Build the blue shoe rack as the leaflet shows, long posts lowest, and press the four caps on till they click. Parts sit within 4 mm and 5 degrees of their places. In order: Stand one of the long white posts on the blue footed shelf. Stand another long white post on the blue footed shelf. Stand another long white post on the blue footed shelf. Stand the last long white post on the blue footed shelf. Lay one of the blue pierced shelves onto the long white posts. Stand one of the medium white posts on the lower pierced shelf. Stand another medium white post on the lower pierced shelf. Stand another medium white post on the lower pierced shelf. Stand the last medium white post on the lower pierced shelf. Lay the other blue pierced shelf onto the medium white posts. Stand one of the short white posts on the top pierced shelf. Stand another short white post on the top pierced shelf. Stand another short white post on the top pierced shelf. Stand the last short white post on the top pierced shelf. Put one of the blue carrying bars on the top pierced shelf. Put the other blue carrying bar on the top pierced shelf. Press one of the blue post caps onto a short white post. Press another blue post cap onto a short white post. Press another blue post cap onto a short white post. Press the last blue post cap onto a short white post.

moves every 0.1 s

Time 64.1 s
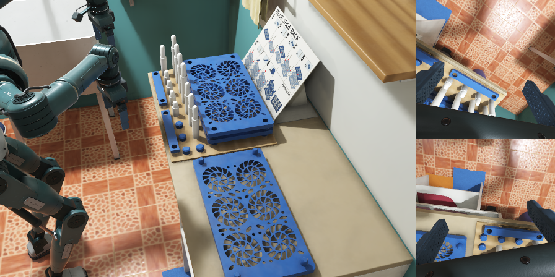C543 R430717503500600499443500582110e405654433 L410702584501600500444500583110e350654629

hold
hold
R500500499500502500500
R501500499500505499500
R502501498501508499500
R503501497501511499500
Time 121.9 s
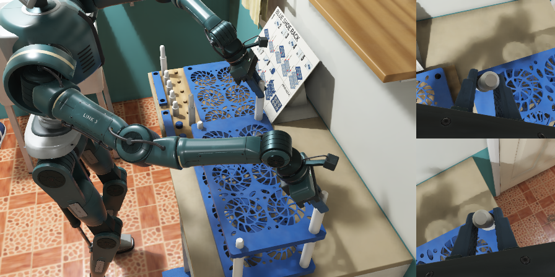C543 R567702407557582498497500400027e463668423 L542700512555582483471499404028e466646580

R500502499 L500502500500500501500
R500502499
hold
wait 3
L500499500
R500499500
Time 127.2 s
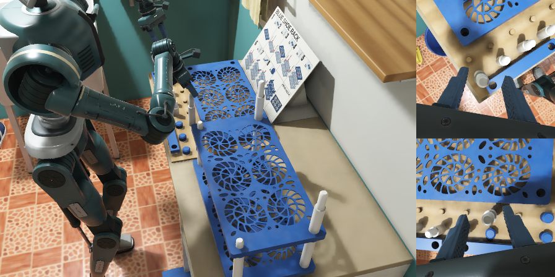C543 R486734559537591520547500412047e465699474 L455733639536591478447500415048e361668652

R501509500 L501508500500500499500
R501518500 L502518500
R501526500 L501526501500500499500
R501528500500500500483 L500528501500500499482e512487506
R500525500 L499524501
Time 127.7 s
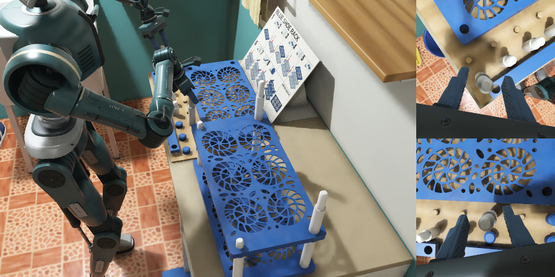C543 R486743559537591520547500412047e463702474 L455742639537590478447501415043e365666653

R500518500 L500517500
R500509500 L500509500
hold
R500500500
R500500500500500500470 L500500500500500500470
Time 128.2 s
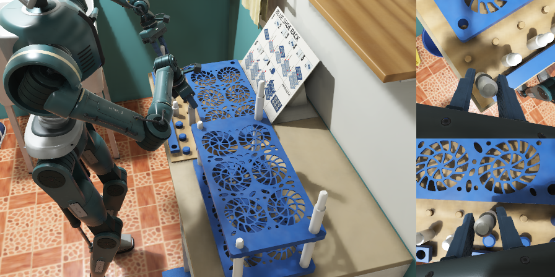C543 R486748559537591520547500412030e462704473 L455747639537590478447501415030e367664654

hold
hold
hold
R500498500 L500498500
R500492500 L500493500
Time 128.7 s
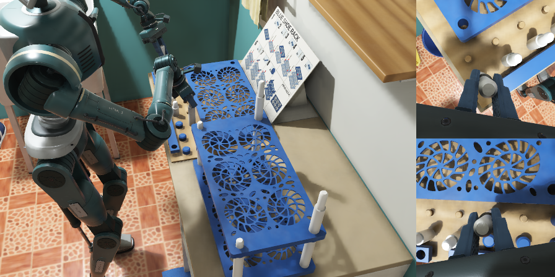C543 R486748559537591520547500412017e462704473 L455747639537590478447501415018e367664654

R500483500 L500486500
R501474497 L500478500
R502468493 L501471498
R508463483500502500500 L504467490
R512462472499503500500 L508467480
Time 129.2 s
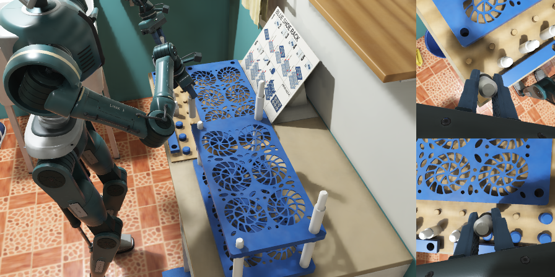C543 R487734556537591520546500411017e465699471 L456735638537590478447501415018e363664653

R515461466499503501500 L512469471
R515461464500504501500e510479473 L515472465
R516461464500504500500e511474471 L516475462e521499507
R516461463500505500500e509475472 L516477460500500500500
R515463462500505500500 L516479459
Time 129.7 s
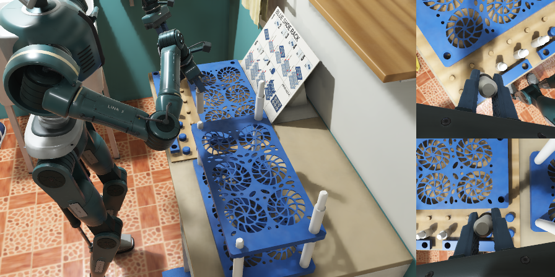C543 R495714537538591517540500408017e471688457 L463720620537590478447501415018e372663656

R515464460500505500500e503475469 L516480458
R515468457499505500500e501471465 L516481458
R515470455500506500500e497476464 L516482457
R514476453500506500500e492479460 L515483457
R513479450500506500500e488478457 L515483456
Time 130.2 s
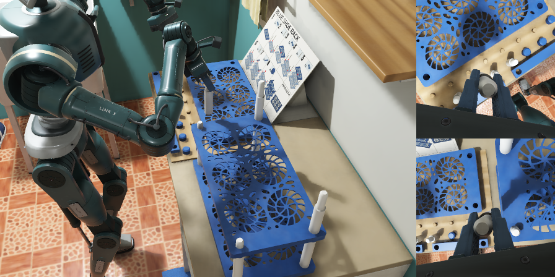C543 R503697515540591513531500405017e470676438 L471710597537590478447501415018e393657658

R512484448500506500500e484483459 L514484456
R510489446500506500500 L514485456500500500500
R509494445500506500500 L514486455
R509497445500506500500 L513487455
R508498445500506500500 L512488454e549480475
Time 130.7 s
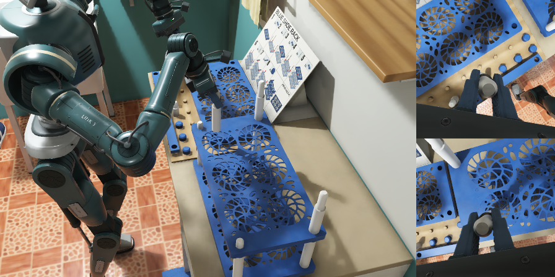C543 R509692486541591509521501402017e458671417 L478703574536591478447501415018e420649651

R507497444499506500500 L512488454
R506498444499506500500 L512489454
R506499445500506500500 L511490454
R506500445500506500500 L511490454
R505500443500506500500 L511490453e534485461
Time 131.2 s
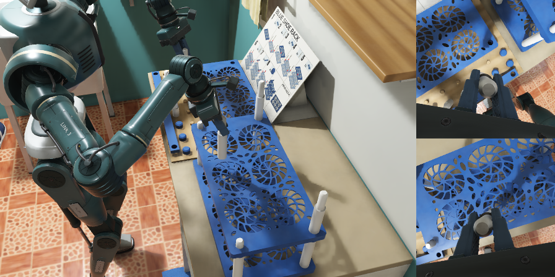C543 R512691457542591504510500401017e442668402 L484697550536591478447500415018e443641634

R504500444500505500500 L511490453
R504501444500505500500 L510490453
R505501445500505500500 L510491454
R505501445500505499500 L509493456
R504501448500504499500 L507494459
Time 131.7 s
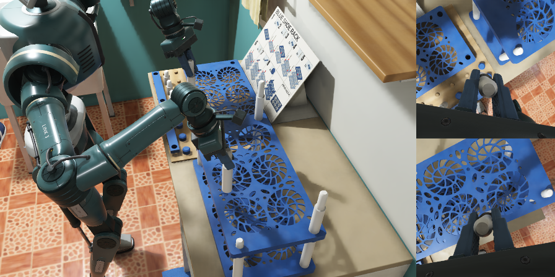C543 R514692428542591501501501400017e428664394 L489693526536591478447500415018e457636612

R503500452499503500500 L506495463
R503500461499502500500 L505495470e508495470
R503500468500502500500 L504496476e505495476
R502500476 L503497482
R501500483500501500500 L503498487
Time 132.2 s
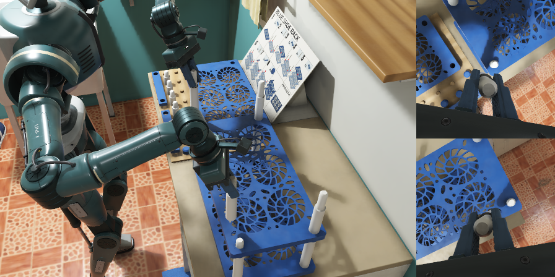C543 R516692409542591499497501400017e422663392 L491691510536591478447500415018e461634597

R500500492 L502499493
R500500498
R500500500
hold
R501501498 L500500499
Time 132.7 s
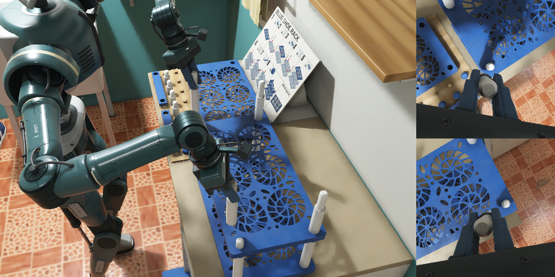C543 R516692406542591499497500400017e422663392 L492690509536590478447500415018e462634595

R505501490 L503501493
R509503481 L507503485
R511505475 L509507481
R511508476501500500500 L509509482
R507507485 L505509489499500500500
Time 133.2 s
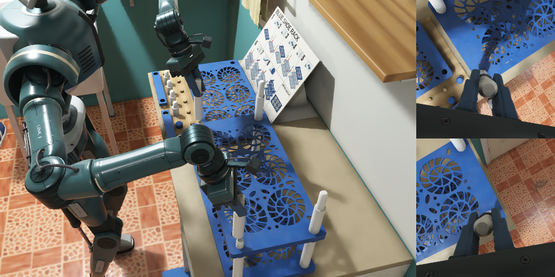C543 R520694397542591500497501400017e425664393 L495693502536591478447500415018e464636588

R503507495 L502508496
R500510500 L500511500
R500515500 L500514501
R500517499 L500516500
R500515500 L500515500
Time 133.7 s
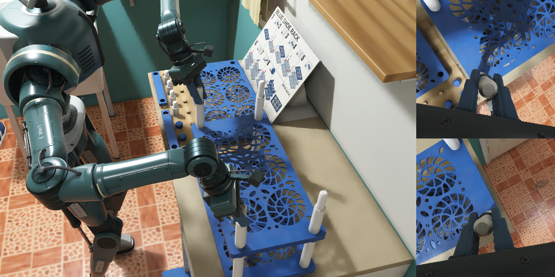C543 R521701396542591500497501400017e424665393 L496699501536590477447499415018e465639587

R500508500 L499510500
hold
R500503500
hold
hold
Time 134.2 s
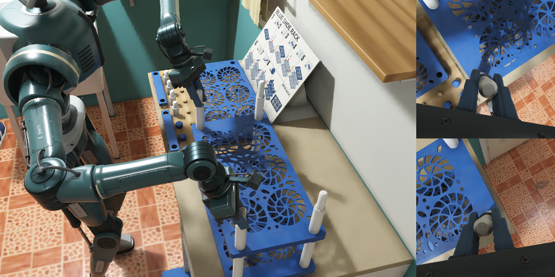C543 R521702396542591500497501400017e424665393 L495701501537590477447499415018e465640587

R501501500500500500500
hold
hold
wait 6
R500502500500500500530 L500503500501500501530
R500502500500500501500 L500502500
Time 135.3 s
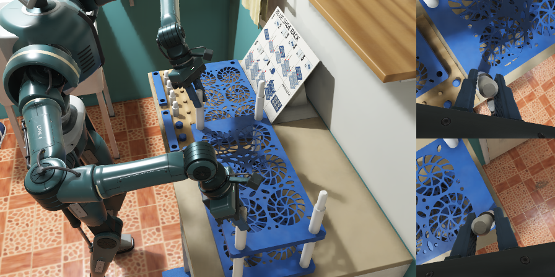C543 R521703396542591499497501400028e423665393 L495701501536591478447500415028e465640587

hold
L500498500
R500498500 L500498501
L500498500
R500499500 L500498500
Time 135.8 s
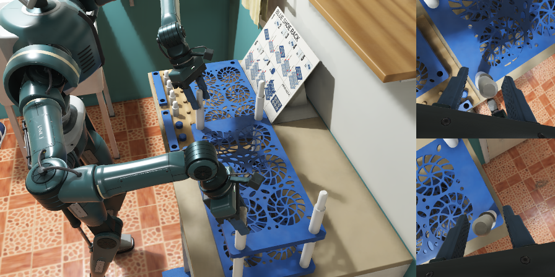C543 R521702396542591500497501400047e424665393 L495701501536591478447500415048e465640587

R500497499 L500497500
R498490499 L499492501
R497483500 L498486502
R494472501 L496477502
R493465503 L495470504
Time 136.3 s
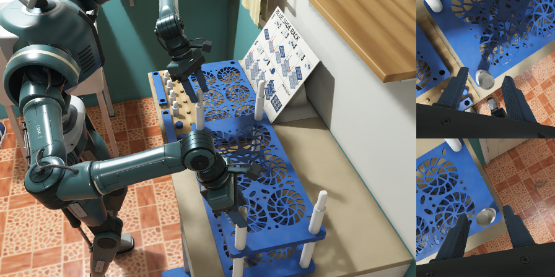C543 R519693396542591499497501400047e424664393 L494693501536591478447500415048e464637588

R495465514 L495470511499499500500
R498470529501499499540 L496475519499498500540
R501475543501498499540 L496481532499497501540
R501479551502498499540 L497484543499496501540
R500486555502499499540 L498490549499495500540
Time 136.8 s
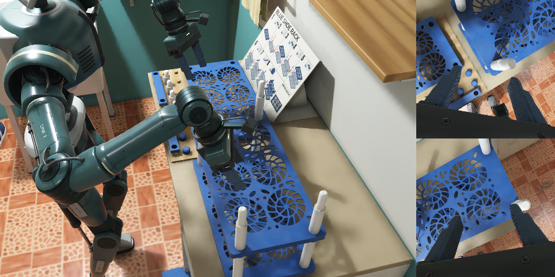C543 R519679415543590502499503400071e429663395 L492682517537590478452498413070e460632601

R499493557502499499540 L499495550498494500540
R498499558502498498535 L501503550498494501536
R497502558502498498500 L503509550498494501500e479508543
R497504558503498499500 L505515549498493501500
R497505558503497499500 L505517548498492500500
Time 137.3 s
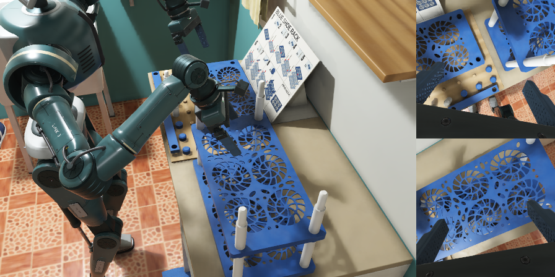C543 R517679445546589507502507400110e439666400 L494685543539590478462494408110e450635624

R496507557503497498500 L506520547498492500500
R496508557503498498500e522504516 L506521547498492500500
R495508557503498498500e525505521 L506523546498492501500
R495506557502497498500e526507523 L507523545497492500500
R495507558503497498500 L508524545497491500500
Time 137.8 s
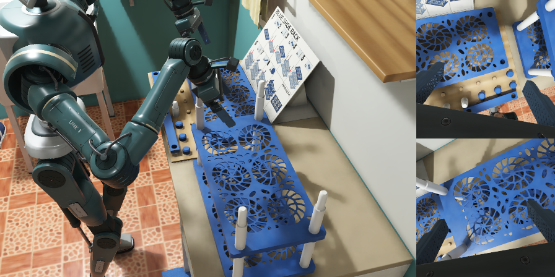C543 R515683475549586513507511401110e451669410 L497697567542588479476489404110e436645641

R495506557503497498500 L508525544497491500500
R493506557503497498500 L509525544498491500500
R493507557503497498500 L510525544498491499500
R492506557503498497500 L511525544497491499500
R492506557503498497500 L511525543497492499500e480508510
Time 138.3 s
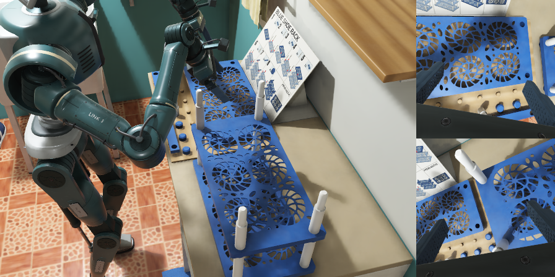C543 R511686505552583519511516402110e465673427 L503710590545587482492484402110e423654650

R491508556503497498500 L513525543498492499500
R491512555503497498500 L515525542498491499500
R492522549503497498500 L516526541498491499500
R492534543503498498500 L517525541498492499500
R494544534503498498500 L518525540498493499500
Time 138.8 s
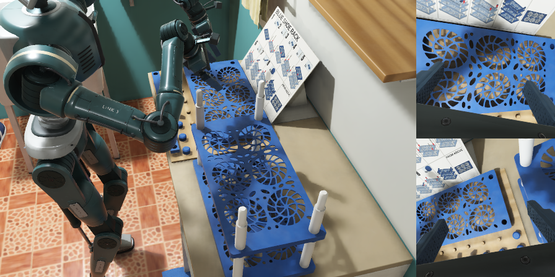C543 R507698531554580526516520403110e472678446 L511723612549586485506480402110e418658653

R496549527503498498500 L520525540497493499500
R497553519503498499500 L521526539498493499500
R497555515503498499500 L522526538498493499500
R499556510502498499500e487526498 L522526537499494499500
R499555508502498498500e487523498 L522525536499494499500
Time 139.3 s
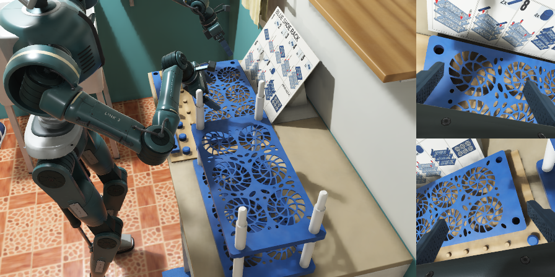C543 R505726540555578531520524405110e467693449 L522737632552585488517476404110e423664650

R500553505502498498500e487522497 L520524533499495499500
R499550503e487521498 L517523529499496499500
R500541501501499500500 L513520521
R500533501501499500500 L509519514500498499500
R500524500 L505516507
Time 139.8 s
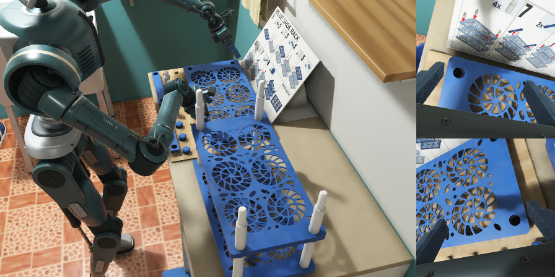C543 R505748541555576534522526406110e461703449 L529748644553584490522474406110e431672645

R499517500 L502513502
R499509500 L500507500
hold
hold
R501505499 L500506500
R502512499 L501512500
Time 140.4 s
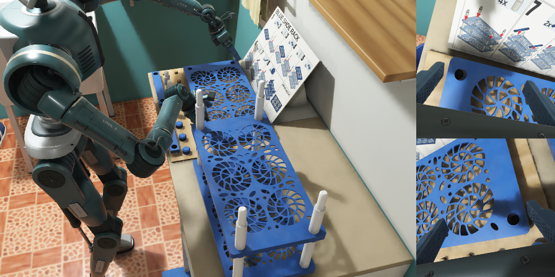C543 R505752541555576534522526406110e459705449 L530751644554584490522474406110e432674644

R501520499 L502517499
R501523500 L502519500
R500523500e497504503 L501521500
R500521500e504496503 L500522501
R500516500e508491502 L500518500
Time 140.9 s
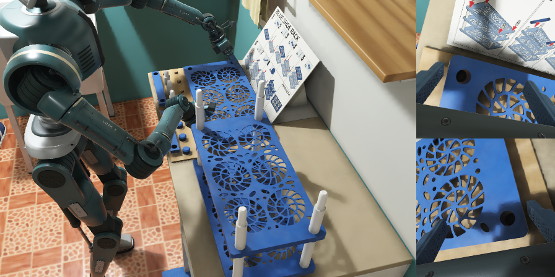C543 R505763541555576534522526406110e458707451 L530761644554584490522474406110e435681639

R501511499e508491502 L500513500
R500506499e504495501 L500506500
R500502500e502498500
Re500499500
hold
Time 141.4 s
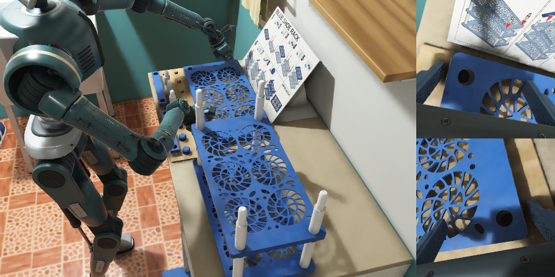C543 R505766541555576534522526406110e460704451 L530765644554584490522474406110e436683638

hold
R499500503 L501500496500501500500
R499500507e503499507 L502500492
R501500510e504498510 L500500489
R503498510e504498510 L497499490
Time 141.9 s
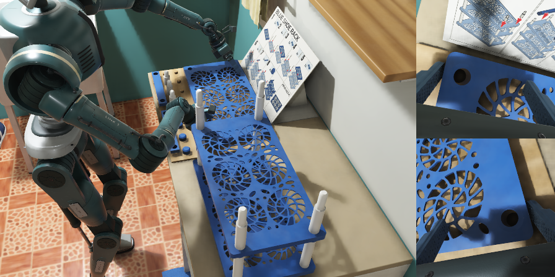C543 R506766543555577533522525406110e461704453 L531765643554584490522475406110e436683638

R502490511e504497506 L498492489
R501481510e505494504 L499484488
R500469510e507489501 L500472487
R499459509502499499500e510484499 L500463487
R499450509 L501454487
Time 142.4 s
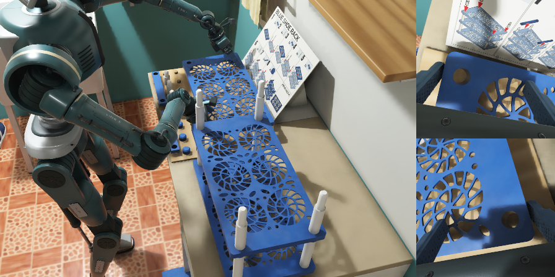C543 R506756543555577532521525405110e464700452 L530754643555583492522476405110e433675643

R499444510 L500448488e490471512
R499441509 L500445488e491470510
R498440509 L499445487497500501500
R495441508 L496445487
R491442508 L493445486
